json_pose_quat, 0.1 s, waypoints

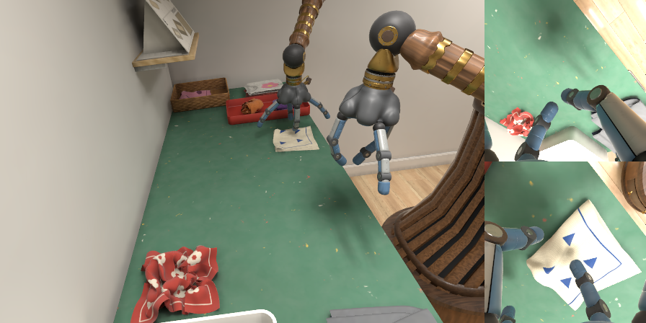R 636 -266 57, 1 -11 -99, -2 99 -11, 58, tips 0 -55 178, 140 0 161, 0 23 183, -140 0 160. L 599 293 218, 17 0 -98, -98 -2 -17, 15, tips 0 5 176, 139 0 161, 0 -29 179, -140 0 160. Base. Camera 869 934 644, 0 -85 -52, -99 7 -10
{"right": {"position": [0.636, -0.266, 0.057], "rotation": [0.002, -0.008, 0.999, -0.053], "gripper": 0.058, "thumb": [0.000, -0.055, 0.178], "index": [0.140, 0.000, 0.161], "middle": [0.000, 0.023, 0.183], "ring": [-0.140, 0.000, 0.160]}, "left": {"position": [0.599, 0.293, 0.218], "rotation": [0.061, -0.711, 0.698, -0.062], "gripper": 0.015, "thumb": [0.000, 0.005, 0.176], "index": [0.139, 0.000, 0.161], "middle": [0.000, -0.029, 0.179], "ring": [-0.140, 0.000, 0.160]}, "base": [0.000, 0.000, 0.000]}

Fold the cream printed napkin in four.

{"right": {"position": [0.636, -0.266, 0.051], "rotation": [0.001, -0.007, 0.999, -0.045], "gripper": 0.045, "index": [0.139, 0.000, 0.161], "middle": [0.000, 0.010, 0.178]}, "left": {"position": [0.598, 0.293, 0.218], "index": [0.140, 0.000, 0.160]}, "base": [-0.001, -0.001, 0.000]}
